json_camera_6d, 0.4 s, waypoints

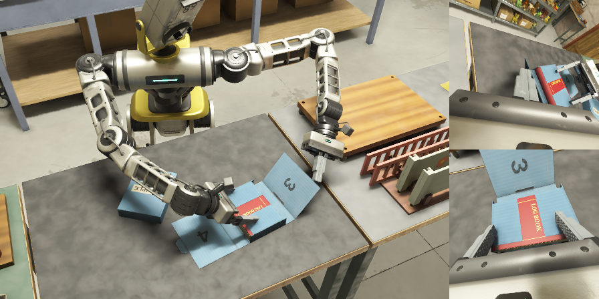R 47 152 1208, 68 13 72, 52 61 -60, 109. L 258 80 1222, -23 93 -29, -91 -31 -27, 0. Base. Camera 1804, 2 -71 -70
{"right": {"position": [0.047, 0.152, 1.208], "rotation": [0.520, -0.781, -0.345, 0.518, 0.610, -0.600], "gripper": 0.109}, "left": {"position": [0.258, 0.080, 1.222], "rotation": [0.345, -0.198, -0.918, -0.909, -0.315, -0.273], "gripper": 0.000}, "base": [0.000, 0.000, 0.000]}

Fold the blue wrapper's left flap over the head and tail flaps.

{"right": {"position": [0.046, 0.164, 1.218], "rotation": [0.542, -0.776, -0.323, 0.516, 0.610, -0.601], "gripper": 0.110}, "left": {"position": [0.203, 0.109, 1.204], "rotation": [0.347, -0.193, -0.918, -0.906, -0.323, -0.275], "gripper": 0.000}, "base": [0.000, 0.000, 0.000]}
